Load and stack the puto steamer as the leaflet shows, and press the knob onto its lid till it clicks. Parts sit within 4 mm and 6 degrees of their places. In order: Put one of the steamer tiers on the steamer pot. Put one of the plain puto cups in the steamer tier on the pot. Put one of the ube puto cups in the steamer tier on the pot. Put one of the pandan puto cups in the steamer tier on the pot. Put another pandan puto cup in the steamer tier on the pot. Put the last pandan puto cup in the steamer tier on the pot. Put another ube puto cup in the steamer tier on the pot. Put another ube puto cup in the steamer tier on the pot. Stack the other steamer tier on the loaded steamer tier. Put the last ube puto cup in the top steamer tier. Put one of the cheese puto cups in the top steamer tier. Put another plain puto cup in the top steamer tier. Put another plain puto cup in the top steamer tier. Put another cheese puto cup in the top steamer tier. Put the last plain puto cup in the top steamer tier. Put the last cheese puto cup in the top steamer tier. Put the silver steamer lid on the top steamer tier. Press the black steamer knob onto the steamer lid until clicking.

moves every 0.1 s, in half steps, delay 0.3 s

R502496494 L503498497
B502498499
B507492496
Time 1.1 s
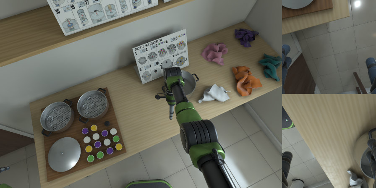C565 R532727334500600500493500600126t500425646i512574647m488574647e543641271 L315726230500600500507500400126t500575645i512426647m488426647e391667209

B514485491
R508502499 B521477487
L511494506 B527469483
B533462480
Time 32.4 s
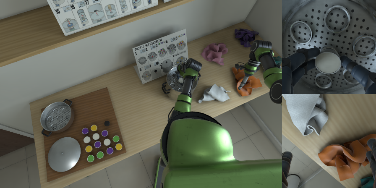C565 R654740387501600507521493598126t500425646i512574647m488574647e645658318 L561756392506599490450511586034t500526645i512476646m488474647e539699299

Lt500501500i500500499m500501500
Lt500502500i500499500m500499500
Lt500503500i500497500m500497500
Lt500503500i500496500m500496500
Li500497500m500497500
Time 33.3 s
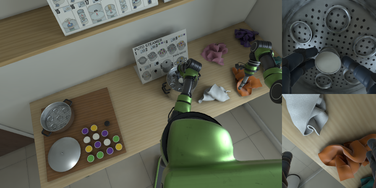C565 R654740387501600507521493598126t500425646i512574647m488574647e646658318 L561756392506599490450511586043t500531645i512472646m488469647e539699299

L492436494t500501501
L483410486
L456408469500498500500t500501500
L424426448500494500500
L397454430500488500500
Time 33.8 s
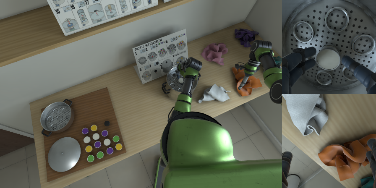C565 R654740387501600507521493598126t500425646i512574647m488574647e646658318 L560752392506599490450511586045t500531645i512470647m488469647e539699299

L380476419499484502500
L376492415499482502500
L374502414499482502500
L374508414499480502500
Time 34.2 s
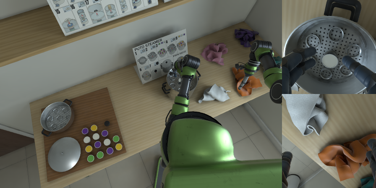C565 R654740387501600507521493598126t500425646i512574647m488574647e646658318 L551739386506599491448511585046t500532645i512470647m488469647e535703294

L373510415499478502500
L373514415499476502500
L374516414500476500500
L376520415499476502500
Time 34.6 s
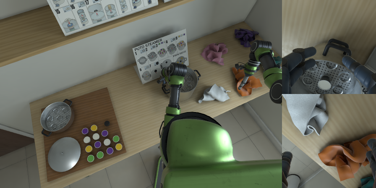C565 R654740387501600507521493598126t500425646i512574647m488574647e646658318 L531739372507599492440511579046t500532645i512470647m488469647e528707281

L376522415500474503500
L376526415500474503500
L376526415500472503500
L377526414499472502500
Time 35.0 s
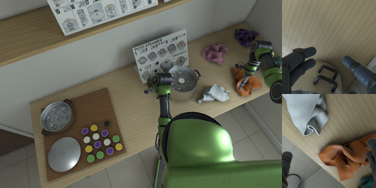C565 R654740387501600507521493598126t500425646i512574647m488574647e646657318 L511741359508599493430511570046t500532645i512470647m488469647e525710268

L376526415500474503500
L376526415500474503500
L376526415500474503500
L376526415500474503500
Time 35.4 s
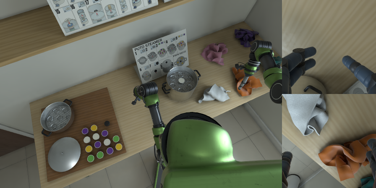C565 R654740387501600507521493598126t500425646i512574647m488574647e646657318 L491746346509599494420511559046t500532645i512470647m488469647e525711259

L376526415500476503500
L376526415500476503500
L374528417499478502500
L374528417499478502500
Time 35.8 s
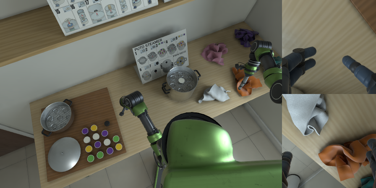C565 R654740387501600507521493598126t500425646i512574647m488574647e646657318 L471750333509599496412510547046t500532645i512470647m488469647e527711255

L374532417499480502500
L380536419500482503500
L385542423500484503500
L404548434500488503500
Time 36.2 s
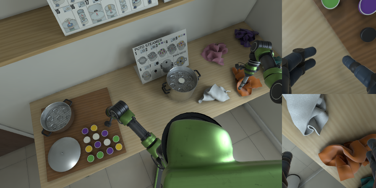C565 R654740387501600507521493598126t500425646i512574647m488574647e646657318 L451754320510599497407510535046t500532645i512470647m488469647e525711257

L427552450
L456546469499496502500
hold
L492512494
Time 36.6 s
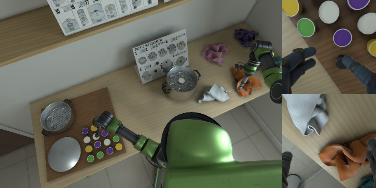C565 R654740387501600507521493598126t500425646i512574647m488574647e646657318 L433761307510600498404510526046t500532645i512470647m488469647e519710261

hold
hold
hold
L500520497502500501500
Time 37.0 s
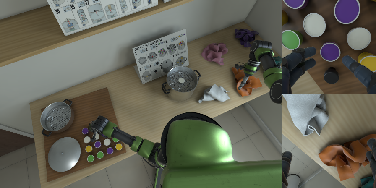C565 R654740387501600507521493598126t500425646i512574647m488574647e646657318 L427767304509600498404510525046t500532645i512470647m488469647e516710262

L500540497
L501552496502498501500
L500550497
L500534497
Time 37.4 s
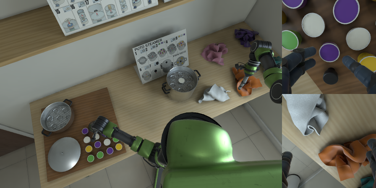C565 R654740387501600507521493598126t500425646i512574647m488574647e646657318 L427768304509600498404509525046t500532645i512470647m488469647e516710262

hold
hold
hold
hold
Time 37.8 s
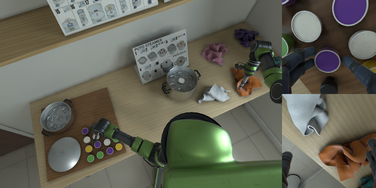C565 R654740387501600507521493598126t500425646i512574647m488574647e646657318 L427776304509600498403509524046t500532645i512470647m488469647e516710262

hold
hold
L504498498
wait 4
Lt500495500i500505500m500505500
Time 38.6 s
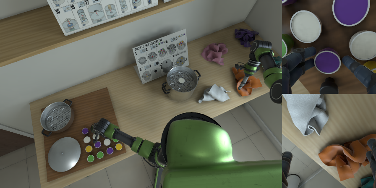C565 R654740387501600507521493598126t500425646i512574647m488574647e646657318 L427776304508600498403509524046t500532645i512470647m488469647e516710262

hold
Li500505500m500506500
Lt500499500i500501500m500502500
Lt500495499i500504499m500505499
Lt500489497i500508498m500508498
Lt500487496i500509497m500510497
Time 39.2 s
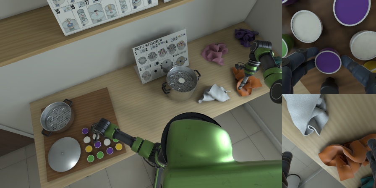C565 R654740387501600507521493598126t500425646i512574647m488574647e646657318 L427776304508600498403509524038t500528645i512474647m488474647e516710262

hold
L500486497t500488497i500510498m500511497
L500466497i500510498
L507440501500502500500
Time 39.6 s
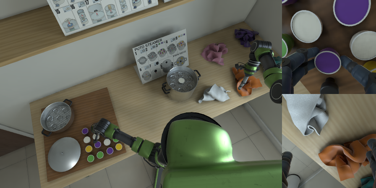C565 R654740387501600507521493598126t500425646i512574647m488574647e646657318 L427776304508600498403509524034t500526645i512475646m488474647e516710262

L519414508500504500500
L541404523500508500500
L566406539500510500500
L590420554500512500500
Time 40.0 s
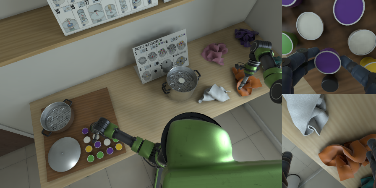C565 R654740387501600507521493598126t500425646i512574647m488574647e646657318 L427771304508600498403508524034t500526645i512476646m488474647e516710261

L608436564498514499500
L617452568498516499500
L620462571500518497500
L621466574501520498500
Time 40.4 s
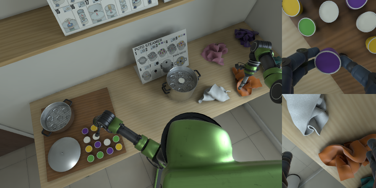C565 R654740387501600507521493598126t500425646i512574647m488574647e646657318 L437757310507600498405508530034t500526645i512476646m488474647e521710260

L622470575501520498500
L622470575501520498500
L622472575500522497500
L623470574500522497500
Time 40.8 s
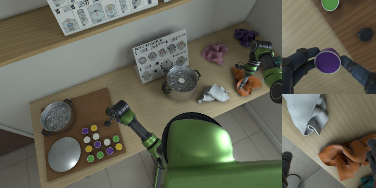C565 R654740387501600507521493598126t500425646i512574647m488574647e646657318 L456750322507600496408508539034t500526645i512476646m488474647e526711256

L622470575500524497500
L622470575500524497500
L622470575500524497500t500489497
L622470575500524497500
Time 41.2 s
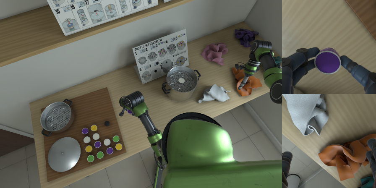C565 R654740387501600507521493598126t500425646i512574647m488574647e646657318 L475746334507600495413508549034t500526645i512476646m488474647e527711255

L622470575500524497500
L622474575500524497500
L624476576500526497500
L624478576501524498500
